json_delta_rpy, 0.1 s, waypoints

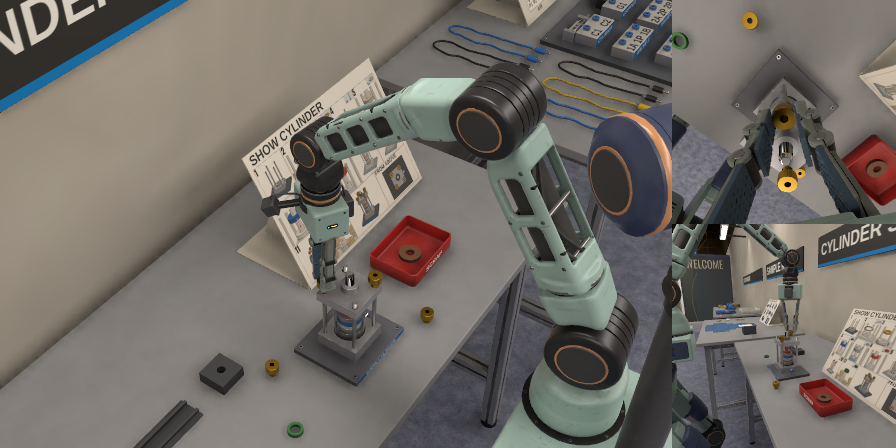R 492 -39 188, 0 0 -100, 81 -58 0, 23. Camera -104 858 1289, 40 -62 -67, -85 -53 -1

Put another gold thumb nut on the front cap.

{"arm": {"position": {"x": -0.7, "y": 0.2, "z": -2.2}, "rotation": {"roll": -0.1, "pitch": -0.2, "yaw": -28.4}, "grip": 0.10}}
